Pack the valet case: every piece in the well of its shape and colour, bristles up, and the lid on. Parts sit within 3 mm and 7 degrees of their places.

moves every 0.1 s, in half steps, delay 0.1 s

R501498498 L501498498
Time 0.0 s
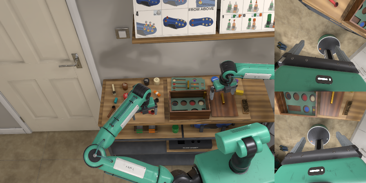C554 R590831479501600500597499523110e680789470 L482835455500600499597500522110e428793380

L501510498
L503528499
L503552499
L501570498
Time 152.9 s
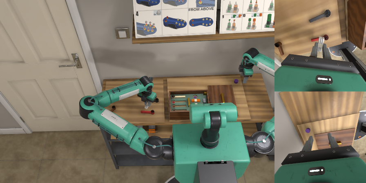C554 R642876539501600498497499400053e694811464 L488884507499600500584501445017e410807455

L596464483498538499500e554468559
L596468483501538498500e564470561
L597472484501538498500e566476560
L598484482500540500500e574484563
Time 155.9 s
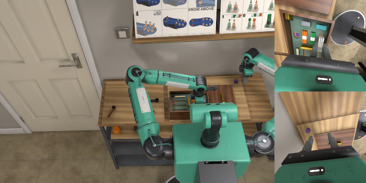C554 R642876539501600499497499400053e694811463 L562881495500600500497500400017e471799496

L501528498500502478500
L497520497500500485500
L497516497
L496510498
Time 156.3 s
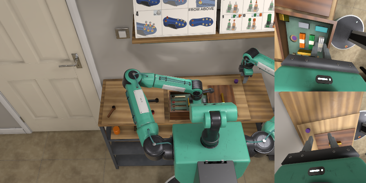C554 R642876539501600498497499400053e694811463 L562887495510600500496500400017e467806497

L494504500e496496498
L494502498500500504500e513492501
L496502498500500511500
L499504497501500513500
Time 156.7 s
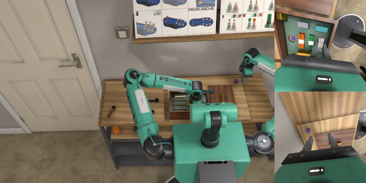C554 R642876539501600498496498400053e694811463 L562889495507600500496500400017e468806497

L499504497501500513500
L498502499
hold
hold
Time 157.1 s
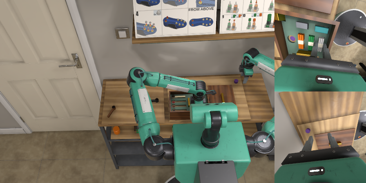C554 R642876539501600498497498400053e694811463 L562890495500600500496500400017e473805498

L497498497500500500510
L499498497500500500506
hold
hold
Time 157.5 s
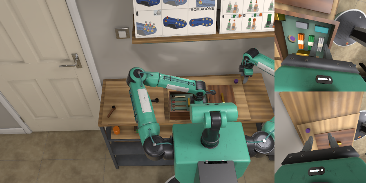C554 R642876539501600498497499400053e694811463 L562890495500600500496500400023e473805498

hold
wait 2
L496488498
L496474498
L499464497
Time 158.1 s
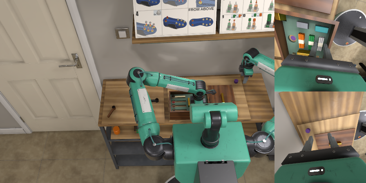C554 R642876539501600498497498400053e694811463 L562888495500600500496500400023e473804498

L497460497500498500500
L487460499500488500500
L478468502500476500511
L464482503500462500500e470482488
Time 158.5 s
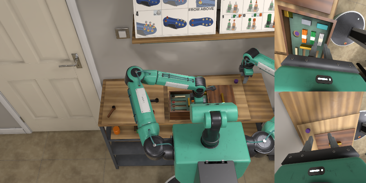C554 R642876539501600498497498400053e694811463 L560880496500600500502500400023e470800496

L453494504500448500500
L446498504500442500500
L444500505500438500500
L444498505500438500500
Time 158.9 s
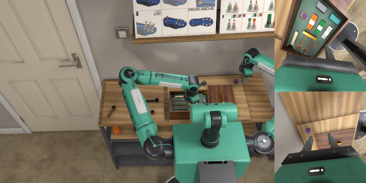C554 R642876539501600498497498400053e694811463 L550879497500600500541500409034e462797493

L441498506500438500500e449494477
L442500504500438500500e456490475
L444500505500438500500
L443498507500438500500
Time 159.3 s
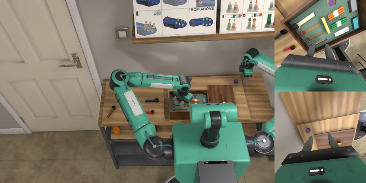C554 R642876539501600498497498400053e694811463 L538879499500600500579500439034e450795488

L442498504500436500500
L442500504500436500500e456498471
L444500505500438500500e460494471
L446498506500438500500
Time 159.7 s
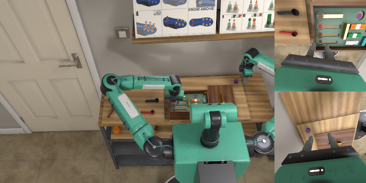C554 R642876539501600498497498400053e694811463 L525879500500600500599500484034e439795481

L444498505500438500500
L444500505500438500500
L444502505500438500500
L444510505500440500500e467508471
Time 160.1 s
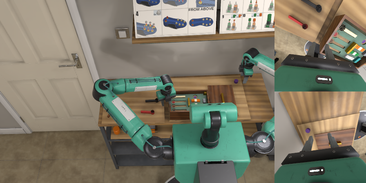C554 R642876539501600498497498400053e694811463 L513879502500600499595500532034e429795473

L446520506500440500500e468508472
L446528506500438500500
L443536507499438502500
L444538505499438502500
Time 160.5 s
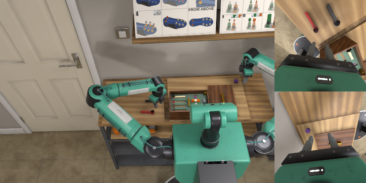C554 R642876539501600498497498400053e694811463 L500885503500600499569500572034e421798466

L446538506502438501500
L448536505502442501500e469536474
L453532504500448500500e471536475
L464524503500460500500e483528484
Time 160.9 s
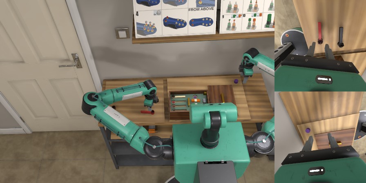C554 R642876539501600499497499400053e694811463 L488893505500600499530501595034e414805460

L478514502502474501500e492516492
L489506500502488501500e500506500
hold
hold
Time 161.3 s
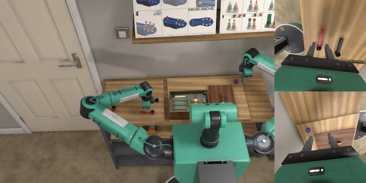C554 R642876539501600498497499400053e694811464 L484896506500600500513501599034e411809457

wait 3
L501498498
hold
L501498498
hold
hold
L502506496
L502516496
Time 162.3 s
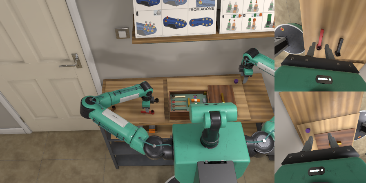C554 R642876539501600498497499400053e694811464 L484896506500600500514500599034e411809457

L501532498
L501540498
L501534498
L501520498
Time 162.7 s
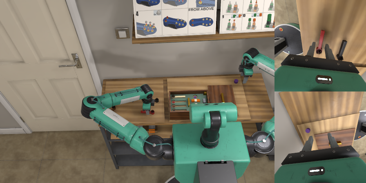C554 R642876539501600498497498400053e694811464 L485904505500600500514501599034e412811459

L499508497
hold
hold
L501498498500500500466
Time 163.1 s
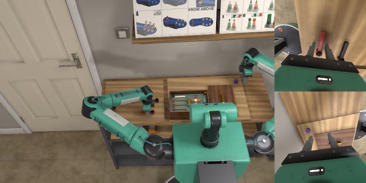C554 R642876539501600498497499400053e694811464 L485906505500600500514500599034e412813459

hold
hold
hold
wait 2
L501474498
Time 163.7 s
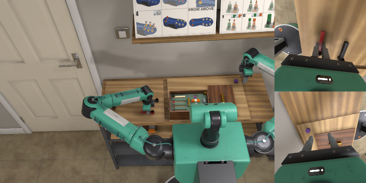C554 R642876539501600498497499400053e694811464 L485906505500600500514500599011e412813460

L503452499500504500500e502478496
L509450499500516500500e503476499
L517458501500530500500e511478509
L527466503500544500500
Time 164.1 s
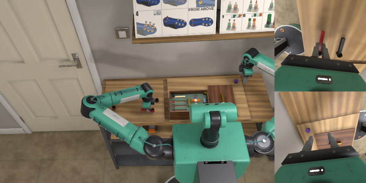C554 R642876539501600498497499400053e694811464 L486898505500600500519500598011e412809458

L533470505500558500500
L535472504500564500500
L537470504500566500500
L537470504500566500500e526482526
